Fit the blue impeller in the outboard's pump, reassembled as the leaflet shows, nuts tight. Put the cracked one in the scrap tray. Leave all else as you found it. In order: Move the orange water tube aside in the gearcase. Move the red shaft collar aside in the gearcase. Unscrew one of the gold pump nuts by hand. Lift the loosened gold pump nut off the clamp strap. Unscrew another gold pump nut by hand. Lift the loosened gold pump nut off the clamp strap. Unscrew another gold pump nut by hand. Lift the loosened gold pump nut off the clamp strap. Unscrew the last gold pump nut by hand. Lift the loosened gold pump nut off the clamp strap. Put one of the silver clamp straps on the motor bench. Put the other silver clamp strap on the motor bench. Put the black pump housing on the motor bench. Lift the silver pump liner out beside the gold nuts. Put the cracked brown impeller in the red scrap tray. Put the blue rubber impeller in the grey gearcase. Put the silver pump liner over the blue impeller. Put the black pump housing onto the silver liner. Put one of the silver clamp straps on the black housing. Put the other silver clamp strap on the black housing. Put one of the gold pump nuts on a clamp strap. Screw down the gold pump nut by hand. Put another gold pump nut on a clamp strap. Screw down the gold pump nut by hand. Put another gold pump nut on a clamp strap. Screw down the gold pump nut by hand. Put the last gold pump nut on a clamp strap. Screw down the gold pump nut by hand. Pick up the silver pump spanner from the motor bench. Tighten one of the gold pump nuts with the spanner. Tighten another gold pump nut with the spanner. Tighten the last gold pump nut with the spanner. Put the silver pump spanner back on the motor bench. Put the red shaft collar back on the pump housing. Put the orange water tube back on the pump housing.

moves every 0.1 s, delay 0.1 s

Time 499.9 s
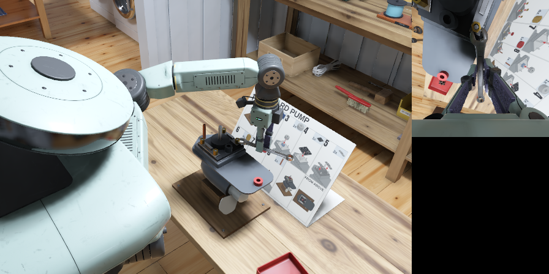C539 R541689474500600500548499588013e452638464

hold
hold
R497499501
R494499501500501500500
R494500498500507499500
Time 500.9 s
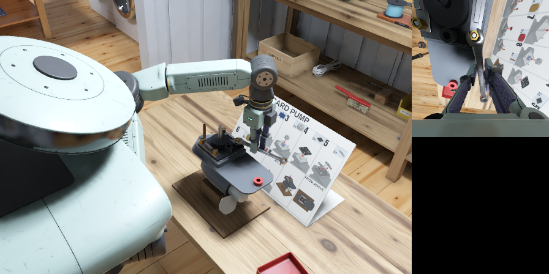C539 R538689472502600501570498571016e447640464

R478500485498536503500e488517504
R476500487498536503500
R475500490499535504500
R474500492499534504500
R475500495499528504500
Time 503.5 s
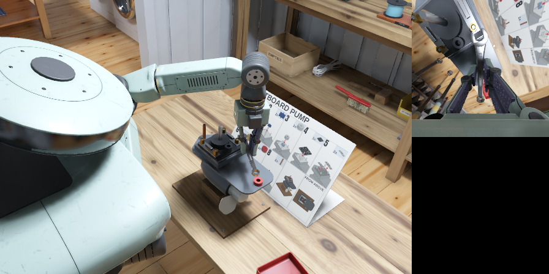C539 R532681463500600500599500515013e444641464

R539498511
R539503511
R530506508
R520507505
R510504503
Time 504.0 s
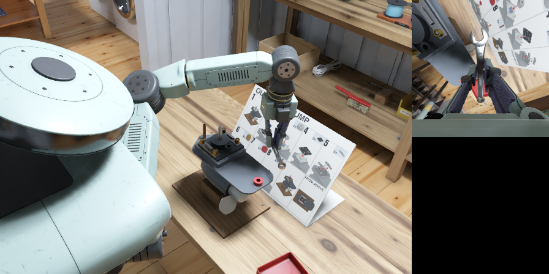C539 R550681469499600499599501515013e462640466

hold
R500500500
R500500500
hold
B500496499
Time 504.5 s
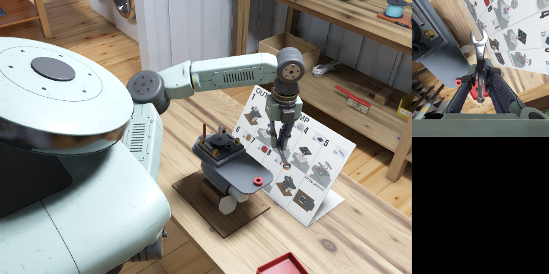C539 R553682469500600500599500515013e465640466

B500490499
B500483500
B500476500
B500471500
B500467500
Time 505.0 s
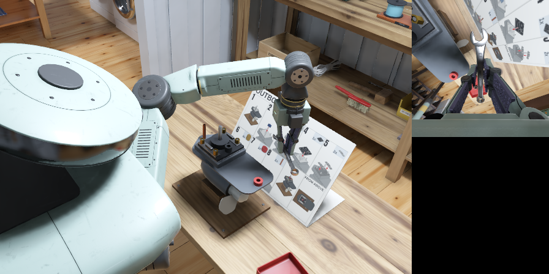C539 R558682463500600500599500515013e469640461

B500464500
B500461500
B500460499
B500461499
B500463500
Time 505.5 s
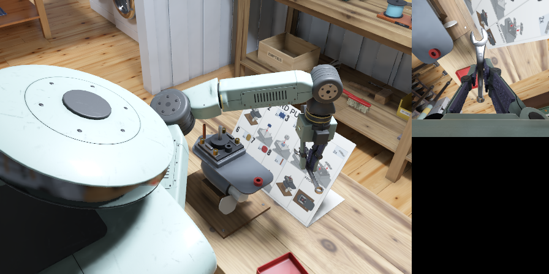C539 R571682446500600500599500514013e481640445

B500466500
B500470500
B500474500
B500479500
B500486500
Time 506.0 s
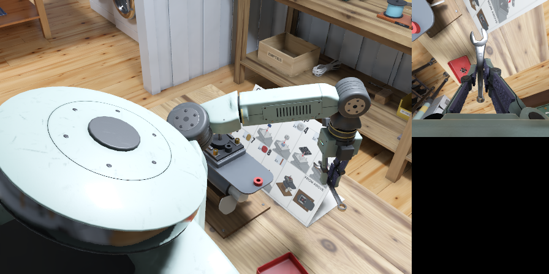C539 R581682433500600500599500514013e492640431

B500493500
hold
hold
hold
hold
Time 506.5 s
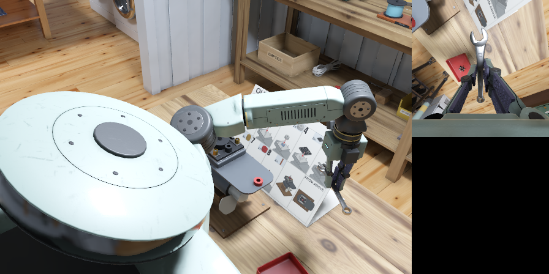C539 R583682431500600500599500514013e495640428

R505501498500508500500
R510503496500517500500
R516507495500527500500
R521512495500534500500
R525518496500543500500
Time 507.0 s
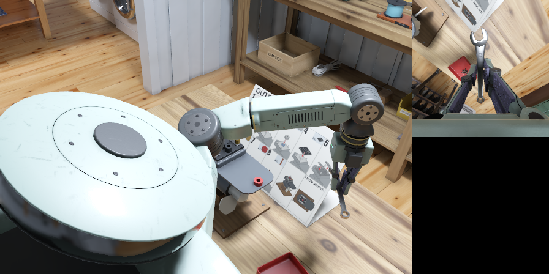C539 R588684429500600500599500484013e499643428

R527522497501548499500
R527525499500550499500
R527526501500552499500
R525527504500552499500
R524528507501553499500
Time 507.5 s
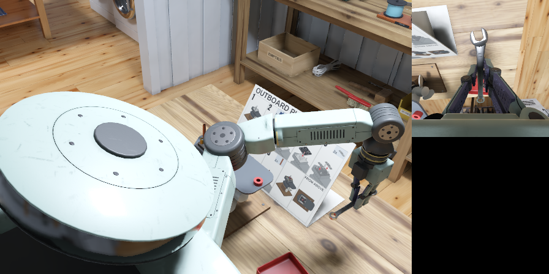C539 R603697429500600499546500411013e513654430

R523528509501553499500
R521528511501553500500
R519529514500553500500
R518529516500552499500
R516529518500553499500
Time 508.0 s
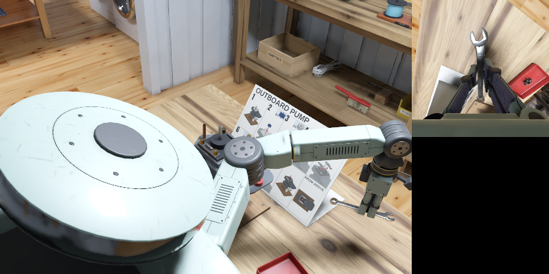C539 R614713435499600499450499413013e525664429

R514529519501553499500
R512528520501552499500
R510529522501553500500
R509528524500553500500
R507527524500552499500
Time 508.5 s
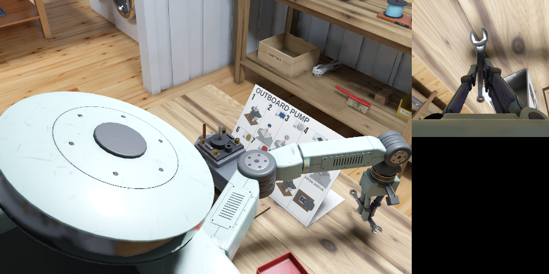C539 R621728444499600500401499486013e533673427

R505526523501549499500
R503524521501545499500
R502519516501537500500
R501516512500529500500
R501511508500520499500
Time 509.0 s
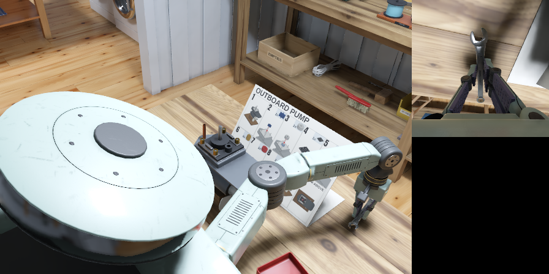C539 R623742456499600500428500570013e539679424

R500507504501512499500
R500503501501506500500
hold
R500500500
hold
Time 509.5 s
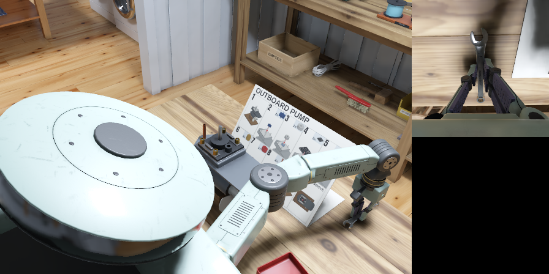C539 R623745458500600500440500580013e540681423

hold
hold
hold
R499500501
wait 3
R500504499
R501509499
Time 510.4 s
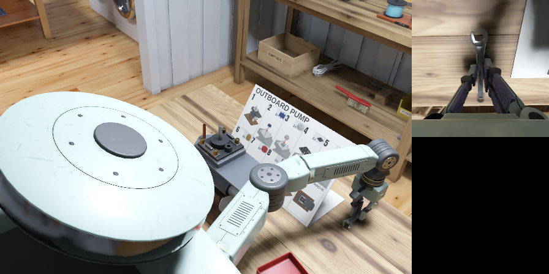C539 R623745458500600500440500580013e540681423

hold
R500502500
R499500500499500500500
hold
hold
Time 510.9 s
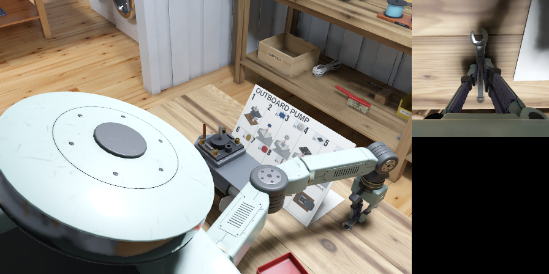C539 R623747458500600500440500580013e540682423

R500500500500500500513
hold
hold
hold
hold
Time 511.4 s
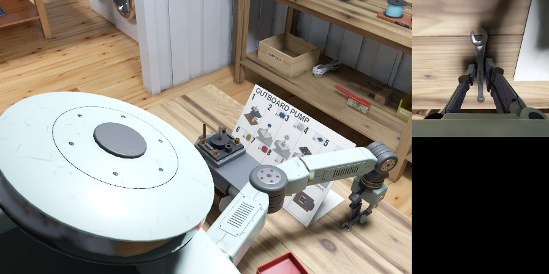C539 R623747458500600500440500580024e540682423

hold
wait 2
R500491500
R499481499
R497472493
R495467486
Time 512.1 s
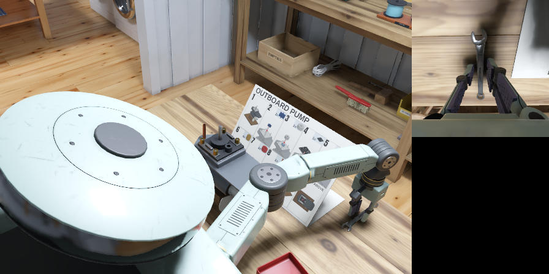C539 R623743458500600500440500580026e539680424

R492461477
R489457470
R487454465e482481508
R486454462
R486456460
